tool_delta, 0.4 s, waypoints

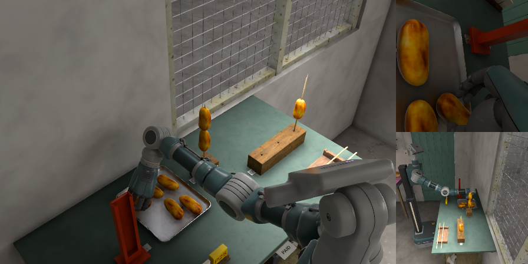R -182 1047 848, -36 92 15, -7 13 -99, 38, tips 15 20 124, 23 73 125, 6 73 125, -10 40 66, -21 39 60. Base. Camera 1930, 0 67 74, 100 0 0

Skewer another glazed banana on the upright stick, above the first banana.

R502500506500500500493t500501500i501498500m500492500r500500500l500500500 B500500500
